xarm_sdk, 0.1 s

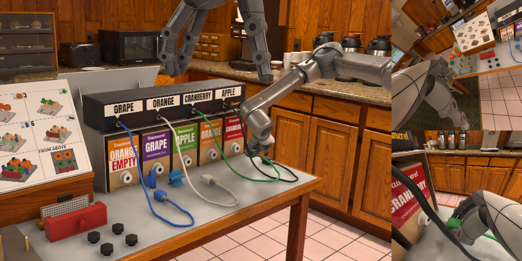R 617 -488 55, 49 -28 -82, -48 -88 1, 23, tips 15 30 134, 26 69 135, 9 70 136, -11 47 60. L 431 491 508, 0 0 -100, -100 0 0, 104, tips 9 10 133, 25 -112 135, 7 -113 135, -11 -113 131. Base. Camera 260 997 580, 36 -89 -28, -93 -38 2
right.set_servo_cartesian([617.3, -487.7, 54.7, 179.5, -34.4, -28.3])
right.set_gripper_position(192)
right.move_thumb(15.2, 30.1, 133.9)
right.move_index(25.8, 69.4, 135.4)
right.move_middle(8.6, 70.0, 135.6)
right.move_ring(-11.2, 46.6, 60.3)
left.set_servo_cartesian([430.7, 491.1, 507.9, 179.9, -0.1, -90.0])
left.set_gripper_position(850)
left.move_thumb(8.8, 9.9, 133.1)
left.move_index(24.9, -112.5, 134.8)
left.move_middle(6.5, -112.6, 135.3)
left.move_ring(-11.4, -113.3, 131.3)
base.move(0.0, 0.0, 0.0)

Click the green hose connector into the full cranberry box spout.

right.set_servo_cartesian([637.4, -498.2, 53.8, 179.6, -33.9, -29.1])
right.set_gripper_position(72)
right.move_thumb(21.2, 71.1, 115.9)
right.move_index(22.6, 49.1, 127.7)
right.move_middle(5.8, 47.1, 124.7)
right.move_ring(-10.6, 46.8, 60.2)
left.set_servo_cartesian([430.8, 491.0, 507.9, 179.9, 0.0, -90.0])
